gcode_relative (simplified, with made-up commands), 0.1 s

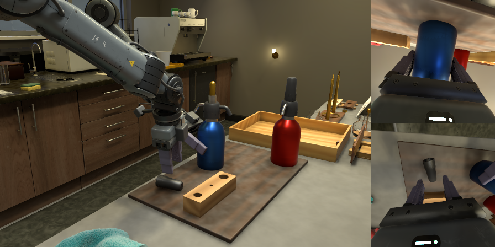R 204 -101 94, 8 17 -98, 44 88 19, 48. L 329 57 82, 69 -55 -47, 63 78 0, 86. Base. Camera 181 -857 432, 7 95 -29, 100 -8 0

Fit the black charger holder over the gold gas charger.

T1 G91 G1 X1.0 Y0.7 Z-7.8 A0.2 B-0.1 C-0.3 S47.8
T2 G91 G1 X0.0 Y0.0 Z0.0 A0.0 B0.0 C0.0 S77.7
